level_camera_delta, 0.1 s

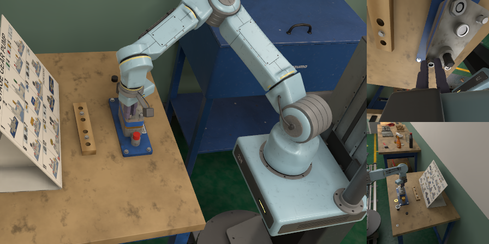R 11 969 997, 1 100 0, 67 0 74, 12. Camera 1071, 12 69 71, 98 -17 0

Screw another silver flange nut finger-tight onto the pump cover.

R499501502500548500488
